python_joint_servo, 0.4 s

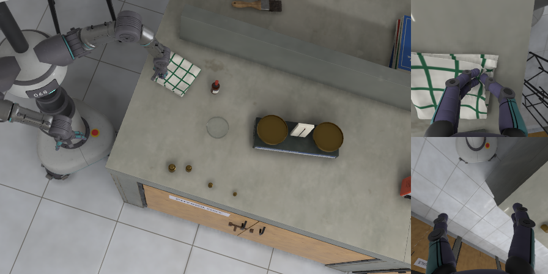R joints 141 -3 46 84 -28 -67 -38, 326 6 1029, 0 0 -100, 0 100 0, 83, tips 0 -50 96, 8 49 97, -8 49 97. L joints 151 36 -49 112 -2 -26 -27, 169 432 877, -5 -2 -100, -87 -48 6, 0, tips 0 6 97, 8 -5 97, -8 -4 97. Torso joints 309. Camera 897 75 2622, -22 22 -95, 47 88 9
right.servo_j([2.458, -0.047, 0.811, 1.473, -0.488, -1.176, -0.667])
right.gripper.move(0.083)
right.move_thumb(0.000, -0.050, 0.096)
right.move_index(0.008, 0.049, 0.097)
right.move_middle(-0.008, 0.049, 0.097)
left.servo_j([2.643, 0.628, -0.849, 1.961, -0.031, -0.448, -0.477])
left.gripper.move(0.000)
left.move_thumb(0.000, 0.006, 0.097)
left.move_index(0.008, -0.005, 0.097)
left.move_middle(-0.008, -0.004, 0.097)
torso.move(0.309)

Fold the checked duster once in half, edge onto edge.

left.servo_j([2.705, 0.558, -0.877, 1.939, -0.025, -0.557, -0.473])
left.move_thumb(0.000, 0.001, 0.094)
left.move_index(0.008, 0.001, 0.095)
left.move_middle(-0.008, 0.002, 0.095)
